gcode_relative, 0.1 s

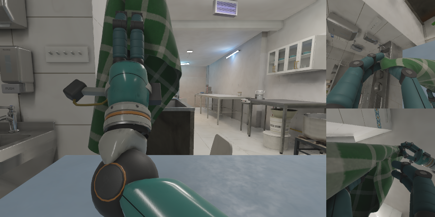R 500 58 1198, 57 8 82, -81 -14 57, 46, tips 0 -32 146, 12 31 147, -12 31 147. L 528 73 1443, 69 64 -36, 10 -56 -82, 0, tips 0 7 146, 12 0 147, -12 -3 146. Base. Head 0 7. Camera 200 0 1109, 99 0 -12, 0 -100 0

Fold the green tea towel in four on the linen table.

T1 G91 G1 X-1.4 Y0.0 Z0.5 A0.0 B0.0 C0.0 S37.1
T1 M100 (thumb) 0.0 2.6 0.0
T1 M100 (index) 0.0 -2.6 0.0
T1 M100 (middle) 0.0 -2.6 0.0
